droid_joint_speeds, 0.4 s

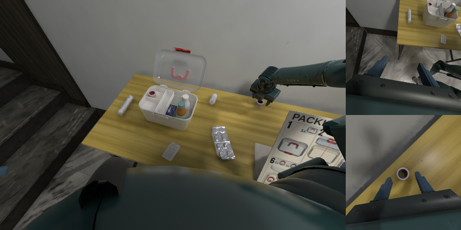R joints 81 64 -123 65 -109 46 88, 465 -624 799, 16 -42 -89, -93 -37 1, 62. L joints 16 111 -41 124 -50 26 -50, 377 350 988, 45 -46 -77, -71 -71 1, 80. Torso joints 425. Base. Head -19 51. Camera 101 -25 1347, 59 -21 -78, -33 -94 0

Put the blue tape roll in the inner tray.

[-0.25, -0.17, 0.05, -0.37, 0.20, -0.19, -0.16, 0.44, 0.00, 0.00, 0.00, 0.00, 0.00, 0.00, 0.00, 0.27, 0.000, 0.000, 0.000, 0.000, 0.00, 0.00]
